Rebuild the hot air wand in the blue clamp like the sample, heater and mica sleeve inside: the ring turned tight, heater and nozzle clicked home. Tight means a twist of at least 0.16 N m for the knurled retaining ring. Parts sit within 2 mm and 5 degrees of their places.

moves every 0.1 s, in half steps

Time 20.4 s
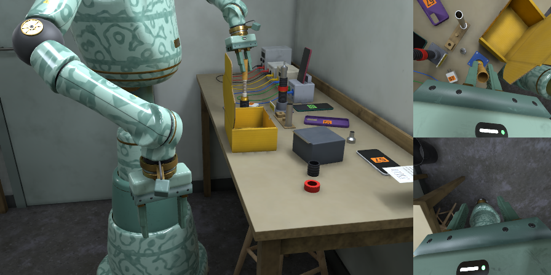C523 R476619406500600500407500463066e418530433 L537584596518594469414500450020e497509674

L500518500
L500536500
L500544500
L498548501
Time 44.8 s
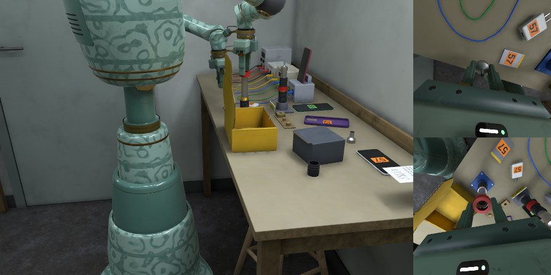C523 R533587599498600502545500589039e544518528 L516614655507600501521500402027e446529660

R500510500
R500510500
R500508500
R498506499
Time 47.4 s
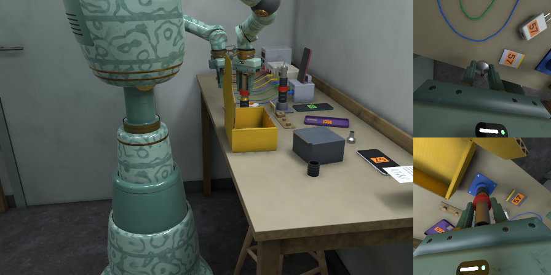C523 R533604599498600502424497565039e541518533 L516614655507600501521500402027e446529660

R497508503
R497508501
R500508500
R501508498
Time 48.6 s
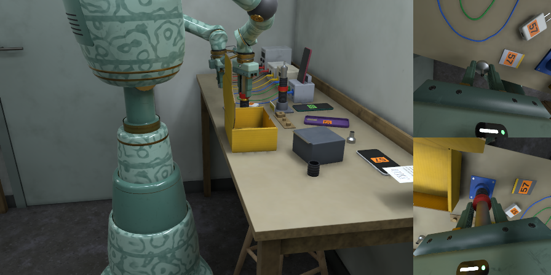C523 R533608600498600502460498592039e539521533 L516614655507600501521500402027e446529660

R498502499499612502500e487528487
R498502499499612502500
R498502499499612502500
R498502499499612502500e492510498
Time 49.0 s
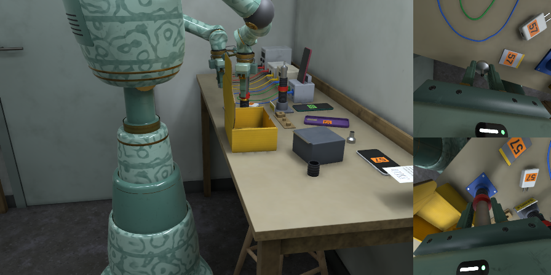C523 R533608600499600502544499590039e537527531 L516614655507600501521500402027e446529660

R498502499499610502500e497502501
R498502499499610502500e499498502
R498502499501612504500e500500500
R498502499501612504500e498502499
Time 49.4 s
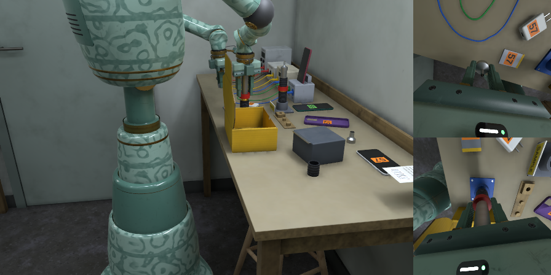C523 R533608600499600502597501526039e537526531 L516614655507600501521500402027e446529660

R500502500499612504500e499502502
R500502500499612504500e499502502
R500502500501610504500e498502499
R500502500501610504500e498500499
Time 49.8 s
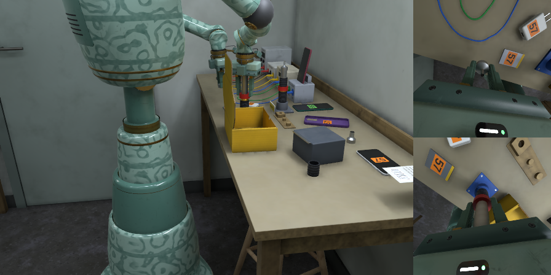C523 R533608600499600502583502445039e536527531 L516614655507600501521500402027e446529660

R500502500501612503500e500500500
R500502500501612503500
R498502499501612503500e499504496
R499502497501612503500e504496499
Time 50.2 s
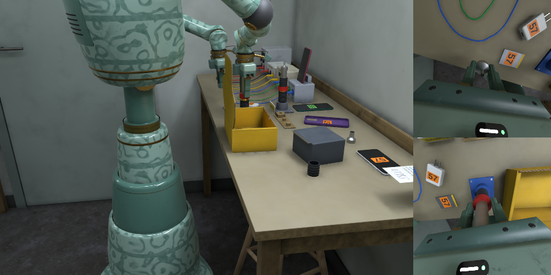C523 R533608600498600501512502401039e536527531 L516614655507600501521500402027e446529660

R499502497501612503500e501500498
R499502497501612503500e499506496
R499502497501610503500e501502498
R499502497499610502500e501502498
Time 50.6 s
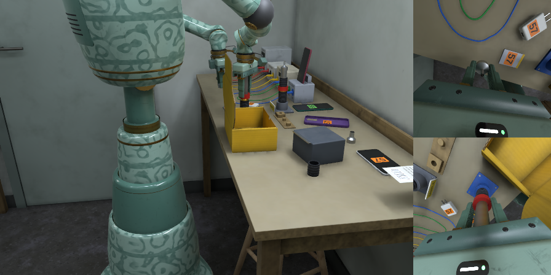C523 R533608600498600502434500425039e537527531 L516614655507600501521500402027e446529660

R499502497499612502500e497506497
R499502497499612502500
R499502497499604502500
R499502497499564502500
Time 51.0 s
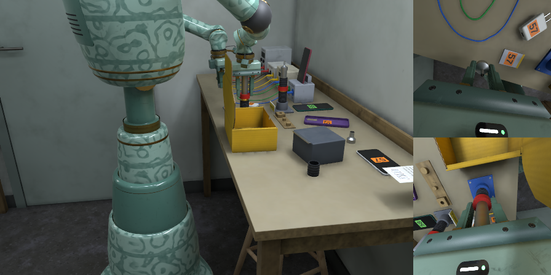C523 R533608600499600502400499494039e535529529 L516614655507600501521500402027e446529660

R499502497499522502500
hold
hold
R499502497499500502513
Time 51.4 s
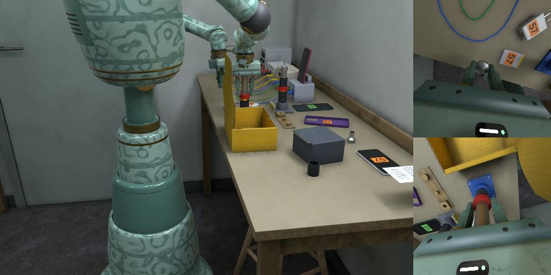C523 R533608600499600502400499498039e534530529 L516614655507600501521500402027e446529660

hold
R498500499
hold
R499498502502472501500
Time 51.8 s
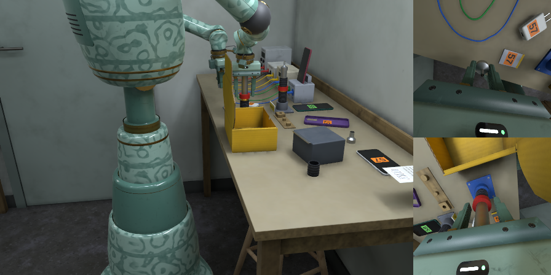C523 R533608600498600502400498496052e534530529 L516614655507600501521500402027e446529660

R501496503502426501500
R502496501501394498500
R502496501501384498500
R500498500501384498500
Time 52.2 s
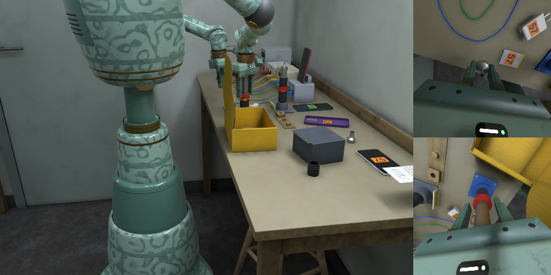C523 R533608600498600502433500426052e537526531 L516614655507600501521500402027e446529660

R500498500501384498500
R500498500501382498500
R500498500501384498500
R498498499501384498500
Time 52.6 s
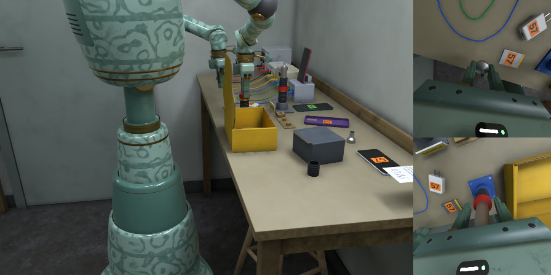C523 R533608600498600502516502401052e540521533 L516614655507600501521500402027e446529660

R500498500501384498500
R500498500501384498500
R500498500501384498500
R500500500501382498500
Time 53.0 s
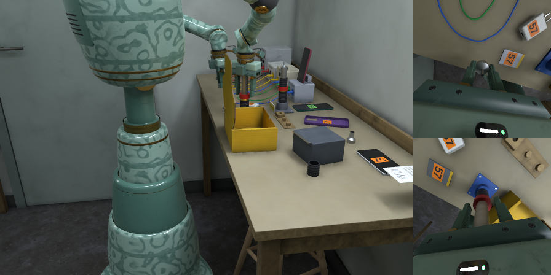C523 R533608600498600502587503451052e541516536 L516614655507600501521500402027e446529660

R500498500501382498500
R500498500501384498500
R500498500501384498500
R500498500501384498500
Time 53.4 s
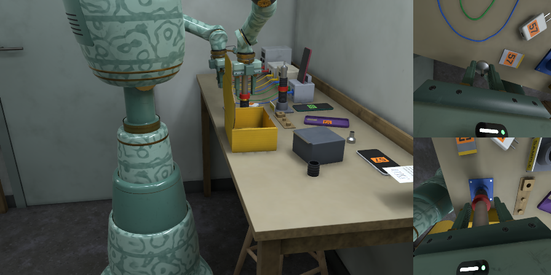C523 R533608600498600502592501538052e542512539 L516614655507600501521500402027e446529660

R498500499501384498500
R498500499501384498500
R500498500501384498500
R500498500501384498500
